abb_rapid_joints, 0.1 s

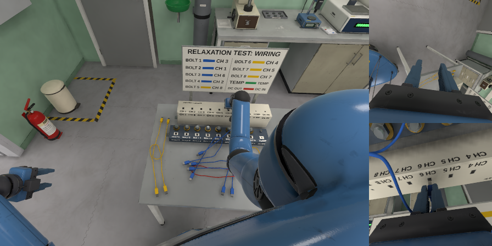R joints 42 25 71 5 -63 -8, 563 -624 1001, 46 -31 -83, 56 83 0, 12. L joints 17 14 112 26 -106 -134, 554 265 1124, 40 -31 -86, 67 -54 51, 40. Torso joints 838. Base. Head -31 52. Camera 95 -38 1756, 52 -31 -79, -51 -86 0
T_ROB_R: MoveAbsJ [41.7,25.4,70.7,4.7,-62.6,-8.4], vmax, fine, tool0;
T_ROB_R: g_MoveTo 11.9;
T_ROB_L: MoveAbsJ [17.2,14.2,112.0,25.7,-106.0,-134.5], vmax, fine, tool0;
T_ROB_L: g_MoveTo 40.0;
Set_torso [837.8];
Set_base [0.0,0.0,0.0];
Set_head [-30.9,52.3];

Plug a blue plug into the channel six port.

T_ROB_R: MoveAbsJ [41.7,25.4,69.6,4.8,-61.5,-8.5], vmax, fine, tool0;
T_ROB_R: g_MoveTo 0.0;
Set_base [0.0,0.1,0.0];
Set_head [-30.8,52.3];
